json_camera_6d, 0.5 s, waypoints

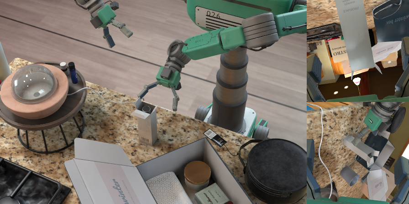R -113 -217 1720, 58 79 20, 52 -17 -84, 116. L 10 8 1694, -40 87 -27, 89 31 -33, 116. Camera 1386, -3 -67 -74
{"right": {"position": [-0.113, -0.217, 1.720], "rotation": [0.623, -0.596, 0.507, 0.520, -0.169, -0.837], "gripper": 0.116}, "left": {"position": [0.010, 0.008, 1.694], "rotation": [0.203, 0.372, 0.906, 0.892, 0.312, -0.328], "gripper": 0.116}}

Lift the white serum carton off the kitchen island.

{"right": {"position": [-0.113, -0.216, 1.720], "rotation": [0.623, -0.596, 0.507, 0.520, -0.168, -0.838], "gripper": 0.116}, "left": {"position": [-0.019, 0.072, 1.673], "rotation": [0.202, 0.374, 0.905, 0.890, 0.314, -0.329], "gripper": 0.089}}
